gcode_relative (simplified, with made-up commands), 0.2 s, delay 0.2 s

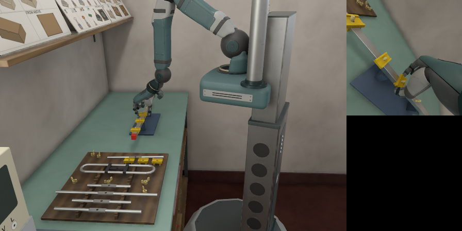R 495 43 84, 9 -22 -97, 92 39 0, 22, tips 15 21 124, 16 71 126, 6 45 62. Base. Camera -258 1147 623, 43 -82 -39, -89 -46 -3

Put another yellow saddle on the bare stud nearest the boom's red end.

G91 G1 X0.0 Y0.0 Z0.0 A0.0 B0.0 C0.0 S24.2
M100 (thumb) -1.0 -6.2 1.0
M100 (index) -0.1 6.1 1.0
